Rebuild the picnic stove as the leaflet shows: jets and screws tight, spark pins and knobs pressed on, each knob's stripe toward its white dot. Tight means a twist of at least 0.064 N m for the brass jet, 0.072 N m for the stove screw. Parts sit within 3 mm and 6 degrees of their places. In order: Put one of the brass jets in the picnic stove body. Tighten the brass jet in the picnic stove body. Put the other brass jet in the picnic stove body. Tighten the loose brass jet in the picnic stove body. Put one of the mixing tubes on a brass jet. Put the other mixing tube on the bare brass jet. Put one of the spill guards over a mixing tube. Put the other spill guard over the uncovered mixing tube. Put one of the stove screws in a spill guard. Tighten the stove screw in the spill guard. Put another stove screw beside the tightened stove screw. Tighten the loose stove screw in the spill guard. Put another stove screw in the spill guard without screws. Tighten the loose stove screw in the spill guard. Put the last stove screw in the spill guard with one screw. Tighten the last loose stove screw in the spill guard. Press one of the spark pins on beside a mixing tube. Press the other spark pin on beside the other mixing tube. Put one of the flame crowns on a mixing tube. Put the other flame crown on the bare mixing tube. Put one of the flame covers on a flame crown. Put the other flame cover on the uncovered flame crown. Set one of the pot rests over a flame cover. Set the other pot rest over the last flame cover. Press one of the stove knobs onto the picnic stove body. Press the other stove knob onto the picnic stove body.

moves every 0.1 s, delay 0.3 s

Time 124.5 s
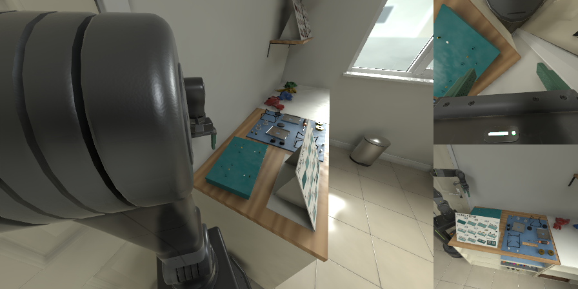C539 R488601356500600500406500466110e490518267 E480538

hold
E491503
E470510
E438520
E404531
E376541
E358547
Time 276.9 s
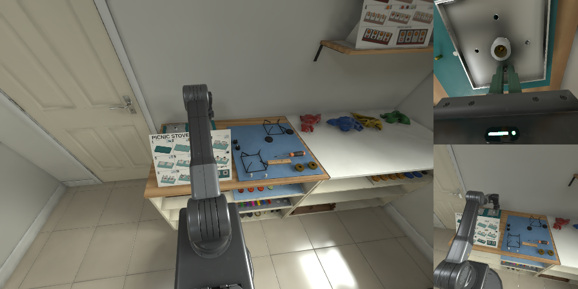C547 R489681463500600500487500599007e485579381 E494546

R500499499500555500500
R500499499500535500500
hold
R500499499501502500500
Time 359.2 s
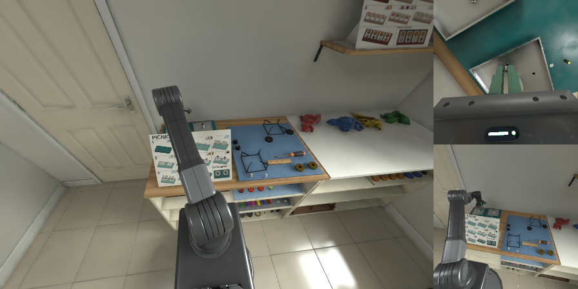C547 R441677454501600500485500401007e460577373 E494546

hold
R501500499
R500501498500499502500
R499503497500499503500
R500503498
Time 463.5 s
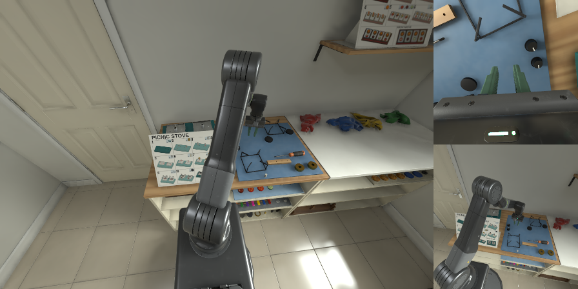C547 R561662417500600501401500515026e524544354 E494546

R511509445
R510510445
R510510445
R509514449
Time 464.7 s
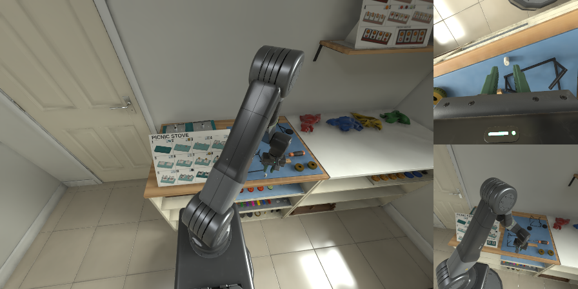C547 R578680362500600500401500515026e541540340 E494546

hold
R499500500
R498500500
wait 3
R499506500
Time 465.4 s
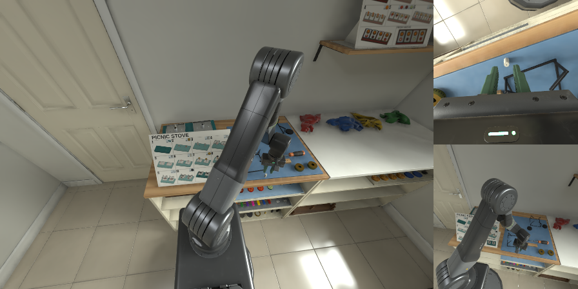C547 R578681362500600500401500515026e541540340 E494546

R498514500
R498518500
R499517500
R499515499
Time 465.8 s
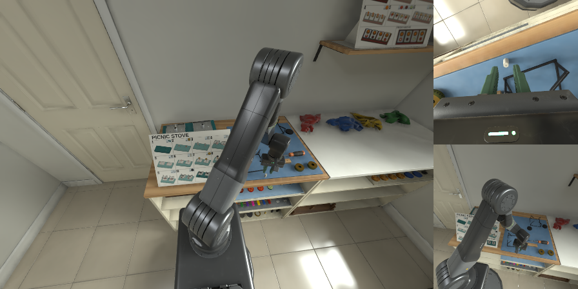C547 R578683362500600500401500515026e542540341 E494546

R500513499
R499508499
hold
hold
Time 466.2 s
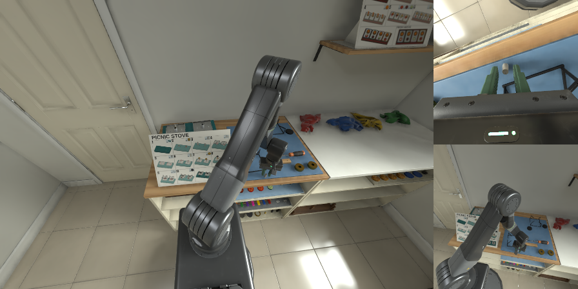C547 R577690362500600500401500515026e545546345 E494546

R499499499500499500474
hold
hold
hold
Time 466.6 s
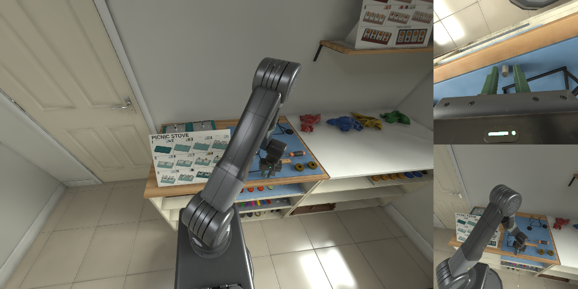C547 R577692362500600500401500515026e546547347 E494546

hold
hold
hold
hold
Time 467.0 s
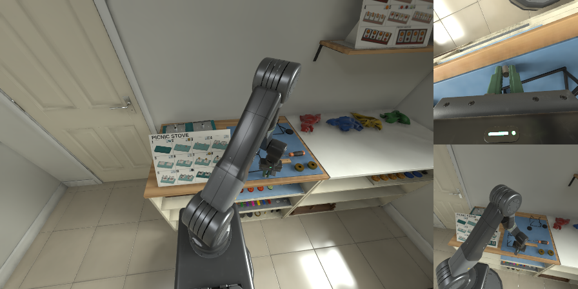C547 R577692362500600500401500514011e546547347 E494546

R500490499
R499479500
R498464501
R496456506
R489461521
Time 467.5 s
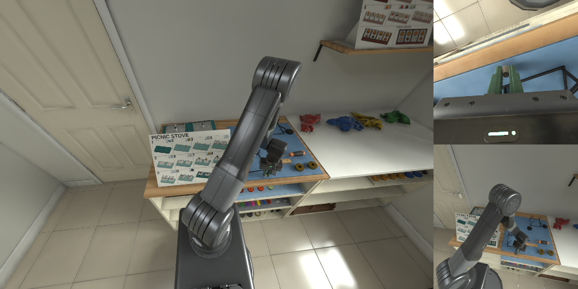C547 R577689362500600500401500514011e545546346 E494546

R481472536500499500500
R477484546500498500500
R476492549500498500500
R476496550500498500500
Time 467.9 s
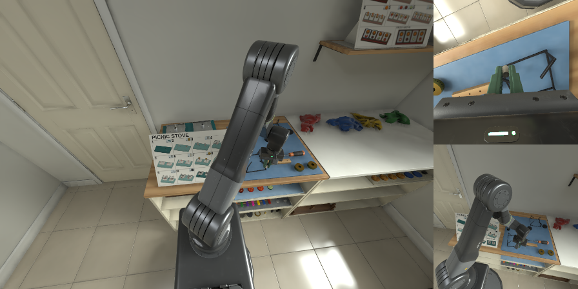C547 R574673369500600500401500514011e537536339 E494546

R475496550501498500500
R475495550
R475495550501498500500
R474495549
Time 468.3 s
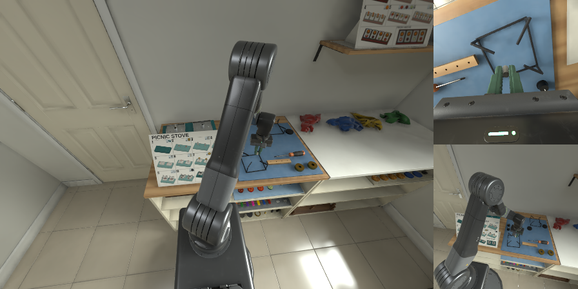C547 R566670387500600499401501512011e528538345 E494546

R473496548501498500500
R470496546501498500500
R467496545
R464497543500498501500
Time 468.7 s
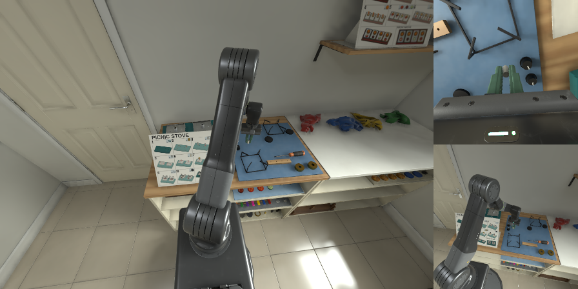C547 R555668408501600500400501509011e521543354 E494546

R462497541
R460498538501498500500
R457498536501498500500
R455498533501498501500
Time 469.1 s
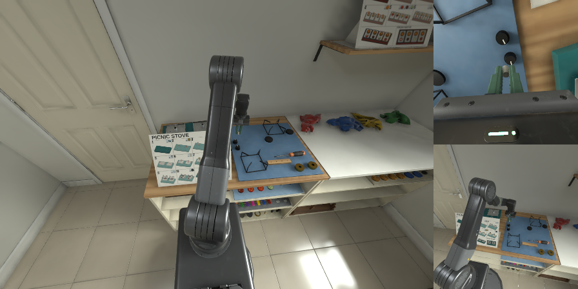C547 R539667430500600500400500506011e513549362 E494546

R454499531501498501500
R453500529501498501500
R451499528
R451499528500498501500
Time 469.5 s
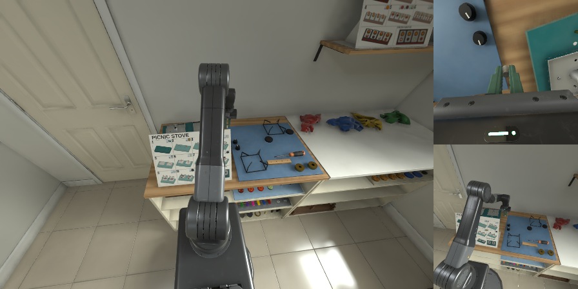C547 R521667446500600500400500503011e504556369 E494546

R452500528500498501500
R452500528501498501500
R453501527501498501500
R457508525
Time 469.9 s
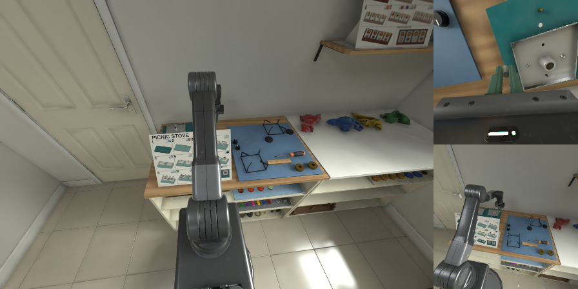C547 R501667458499600500400499501011e493564375 E494546

R464516521501499501500
R477520513
R491518505
R499510500
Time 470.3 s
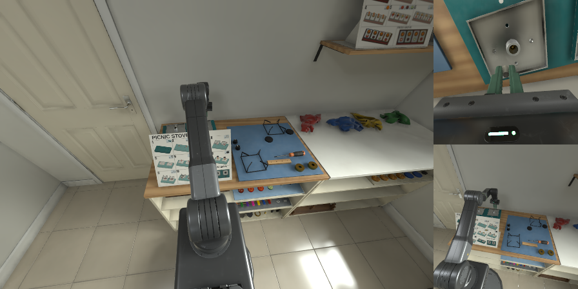C547 R483668468498600501400498499011e483578380 E494546

R500503499
hold
hold
hold
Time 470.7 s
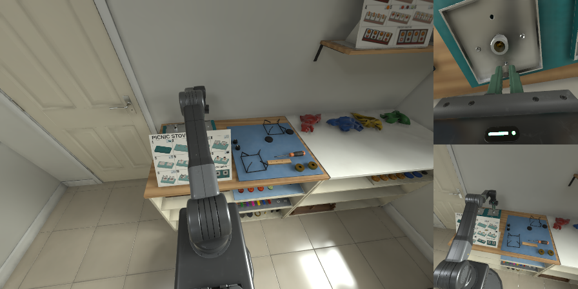C547 R477676472498600502400498498011e480586383 E494546

hold
R501499498
R502499498
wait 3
R500500499
